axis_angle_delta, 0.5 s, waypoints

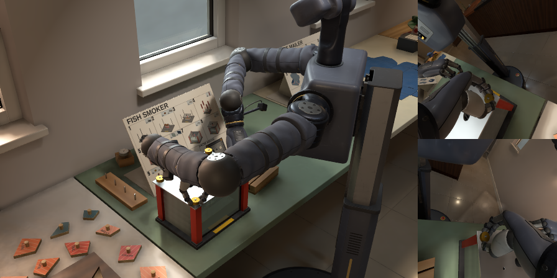R 265 110 183, 0 -1 -100, -56 83 -1, 17, tips 11 31 124, 24 63 125, 6 62 124, -9 41 58, -21 40 52. L 351 312 183, 0 -1 -100, 82 57 -1, 16, tips 19 -31 124, 24 -61 125, 6 -62 125, -9 -40 58, -21 -40 52. Base. Camera -73 1307 1062, 30 -79 -53, -94 -35 -1

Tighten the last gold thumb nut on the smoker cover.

right position: -0.1 -0.1 0.0; rotation: 0.01 0.00 -1.00 48.8; gripper: 0.2; thumb: 1.1 1.4 -0.3; index: -0.2 -1.0 -0.3; middle: 0.0 -0.4 -0.2; ring: 0.0 0.0 0.0; little: 0.0 0.1 -0.1
left position: 0.0 0.0 0.0; rotation: 0.00 0.00 -1.00 49.1; gripper: 0.1; thumb: -0.9 -1.1 -0.3; index: -0.1 0.4 -0.1; middle: 0.0 0.5 -0.2; ring: -0.1 -0.2 -0.2; little: 0.0 0.0 0.0
base: 0.0 0.0 0.0
